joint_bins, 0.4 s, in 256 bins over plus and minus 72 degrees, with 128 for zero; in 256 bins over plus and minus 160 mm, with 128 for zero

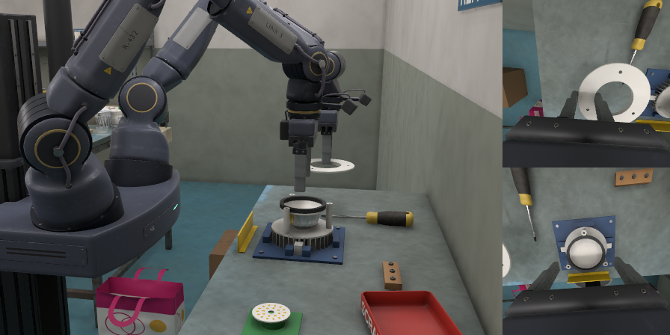R joints -32 45 0 89 -20 59 44, 457 21 138, 0 0 -100, 0 -100 0, 105. L joints 17 32 12 93 -31 57 10, 492 297 118, 0 -1 -100, -1 -100 1, 32. Torso joints 504. Base. Camera 543 -1013 415, -17 95 -24, 98 18 0

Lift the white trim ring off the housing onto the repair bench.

128 130 128 128 128 126 128 243 136 140 123 124 125 116 121 65 128 128 128 128
